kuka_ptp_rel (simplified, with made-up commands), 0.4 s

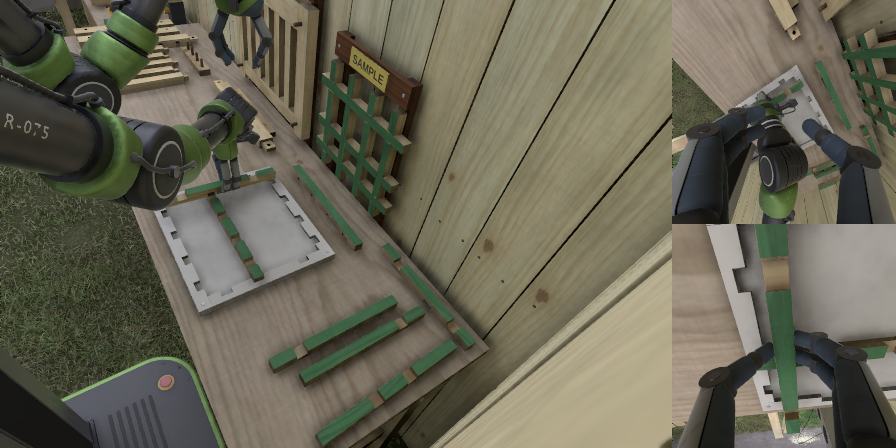R joints -48 35 41 34 -52 124, 452 264 60, -5 -4 -100, 0 -100 4, 16, tips 0 -16 144, 12 17 146, -12 17 146. L joints 17 17 119 34 -107 143, 531 302 343, 0 0 -100, 78 -62 0, 40, tips 0 29 145, 12 -28 147, -12 -28 147. Torso joints 752. Base. Camera 228 -459 721, 43 53 -73, 84 -53 11

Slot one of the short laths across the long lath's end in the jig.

R: PTP_REL {A1 0.01, A2 0.25, A3 -1.47, A4 0.53, A5 1.01, A6 -0.87}
R: GRIP(1.7)
